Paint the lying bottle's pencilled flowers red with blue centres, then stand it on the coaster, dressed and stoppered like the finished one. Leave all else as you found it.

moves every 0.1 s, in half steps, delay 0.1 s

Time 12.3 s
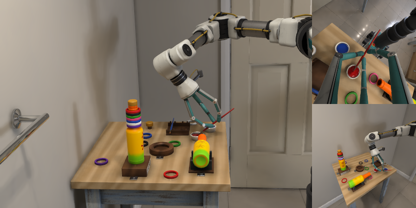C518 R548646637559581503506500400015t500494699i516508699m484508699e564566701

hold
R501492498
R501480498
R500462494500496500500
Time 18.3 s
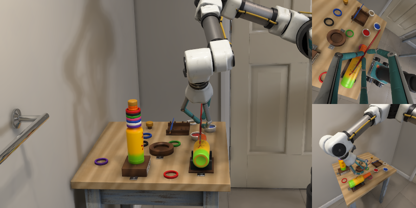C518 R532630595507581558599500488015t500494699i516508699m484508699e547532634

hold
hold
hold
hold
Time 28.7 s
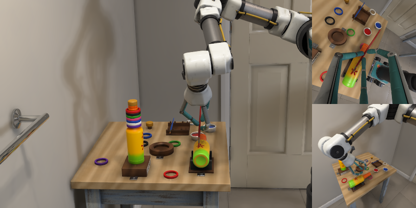C518 R531631594507581558599500488015t500494699i516508699m484508699e547533632

R503494503
R504500501
hold
hold
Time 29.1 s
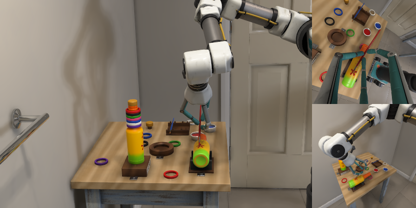C518 R531631594507581558599500488015t500494699i516508699m484508699e547533633

R503494500
R503490500
hold
hold
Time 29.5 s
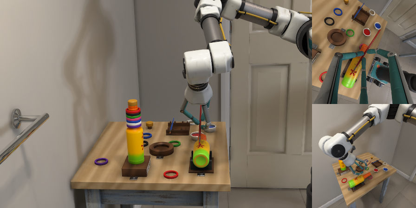C518 R531630594507581558599500488015t500494699i516508699m484508699e547533633

R501496498
hold
hold
R503488503500504500500e503492500
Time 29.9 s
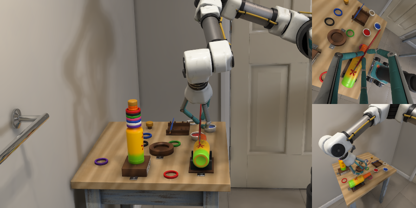C518 R531630595507581558599500488015t500494699i516508699m484508699e547533633

R505480512500512500500
R509482535500532500500
R517492560500554500500
R522504578500572500500e502500576
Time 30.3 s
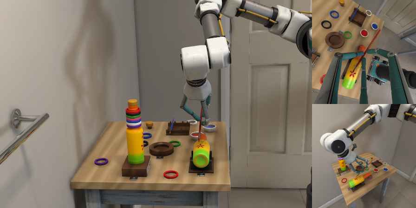C518 R532628597512581557598500479015t500494699i516508699m484508699e548531635

R524510588500580500500e506500590
R526514589500582500500e509504599
R527516590501582498500e517502605
R529522592501582498500
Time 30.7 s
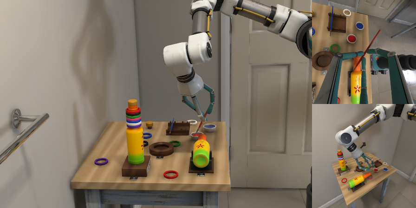C518 R537630611535581547580500440015t500494699i516508699m484508699e549530649

R529522592501582498500
R530522590500582500500
R530524590500580500500
R530528587500578500500e553528634
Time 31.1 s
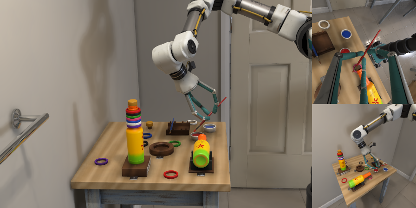C518 R542634624552581526545500411015t500494699i516508699m484508699e553531667

R529534582501572498500e552540626
R524542561501554498500
R514548536503532500500
R507548514502514501500
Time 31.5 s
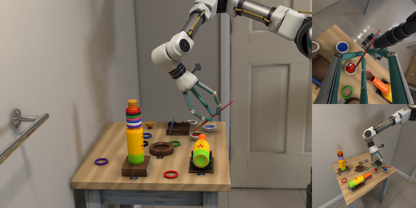C518 R547640636559581505510499400015t500494699i516508699m484508699e561536687

R503542503
R501528498
hold
hold
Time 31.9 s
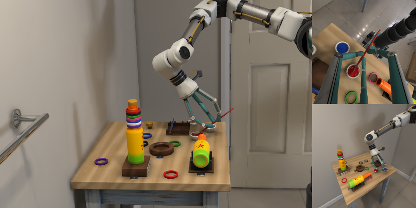C518 R547646637559581503506500400015t500494699i516508699m484508699e561540690

R503496497
R503486497
R501472496
R498452490500492500500e502478491
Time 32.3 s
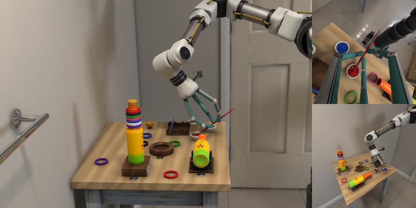C518 R547646637559581504506500400015t500494699i516508699m484508699e561541690

R493440481500480500500e494468473
R485442466500460500500
R478452449500442500500
R476466439501430498500
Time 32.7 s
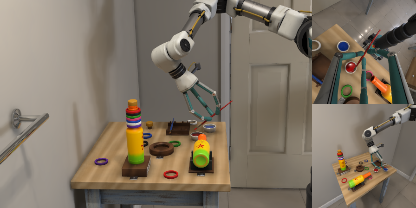C518 R546637634557581511519500402015t500494699i516508699m484508699e560536687

R473472437501424498500e452490397
R473474437501424498500e462478392
R476472436502424501500e469476396
R478474438500424500500e476484409
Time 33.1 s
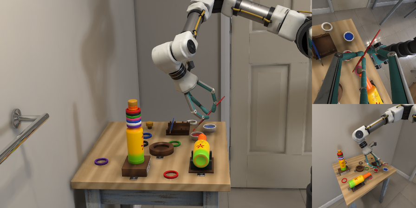C518 R541633626549581533556500417015t500494699i516508699m484508699e553534671

R479474439500422500500e482488420
R478474441500424500500e487490430
R479474442500424500500e490490435
R479478442500426500500e493490441
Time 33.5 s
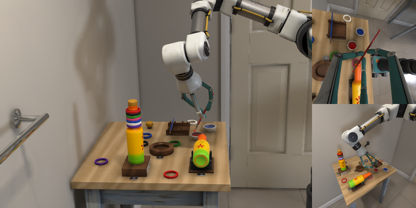C518 R536629618531581550585500448015t500494699i516508699m484508699e550531657

R482484447500430500500
R486498458500446500500
R490508472499464502500
R495512485499480502500
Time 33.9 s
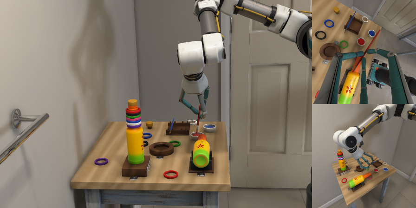C518 R531627610511581558598500482015t500494699i516508699m484508699e549530648

hold
R502504494
R501500496500498500500
hold
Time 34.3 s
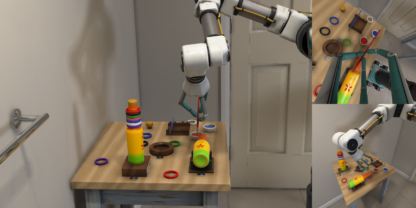C518 R530629609507581558599500488015t500494699i516508699m484508699e548531647

hold
R501498498
hold
hold
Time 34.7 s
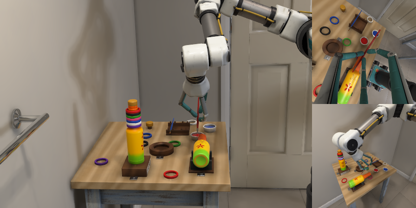C518 R530629609507581558599500488015t500494699i516508699m484508699e548531647

R507500492
R509500487
R513502482
R513504482
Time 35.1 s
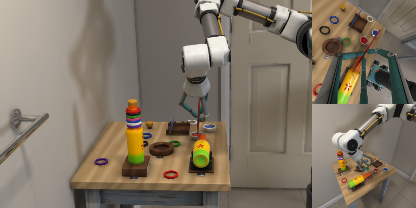C518 R531629608507581558599500488015t500494699i516508699m484508699e548531646

R511508488
R508510491
hold
R504502495
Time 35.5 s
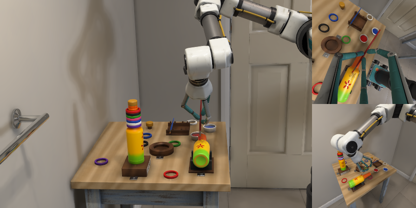C518 R532631606507581558599500488015t500494699i516508699m484508699e547532645

R504496495
R504492493
R504494493
R502500494
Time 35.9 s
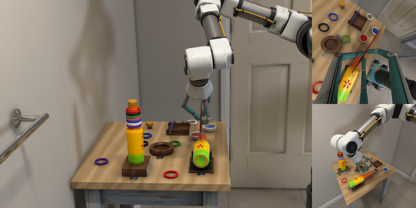C518 R533631606507581558599500488015t500494699i516508699m484508699e547532644

R504504495
hold
R505496494
R504490493
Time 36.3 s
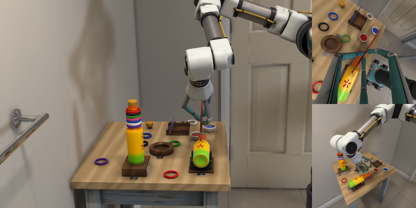C518 R533631605507581558599500488015t500494699i516508699m484508699e547532644

R504494493
R504500495
R503504497
R503502497
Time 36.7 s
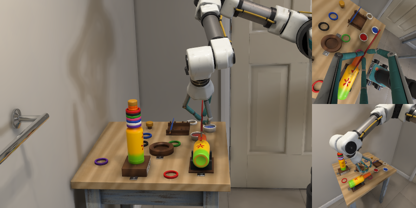C518 R533631605507581558599500488015t500494699i516508699m484508699e547532643

R503496497
R501490496
R491492492
R482498487
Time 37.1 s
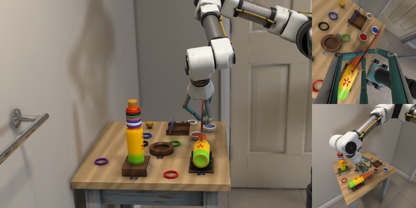C518 R533630604507581558599500488015t500494699i516508699m484508699e547532643

R482506487
R491508489e498504487
R500506494e499500489
Re500500494
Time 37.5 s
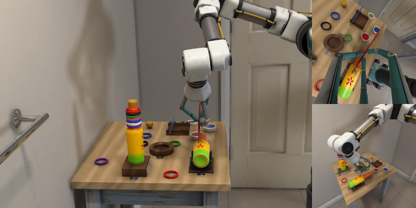C518 R531631603507581558599500488015t500494699i516508699m484508699e547533642

R506494500
R506490500
R506492500
R507500498
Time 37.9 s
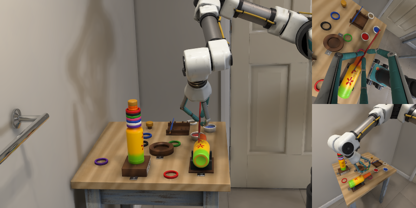C518 R531631603507581558599500488015t500494699i516508699m484508699e547532641

hold
R504502498
R506494500
R508490499
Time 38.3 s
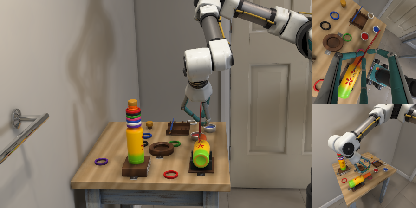C518 R532631603507581558599500488015t500494699i516508699m484508699e547532642

R507494498
R506500500
R504504498
hold
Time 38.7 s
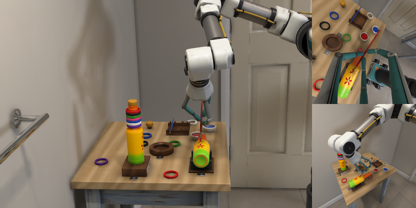C518 R533631603507581558599500488015t500494699i516508699m484508699e547532642

R504496498
R503490497
R503488497
hold
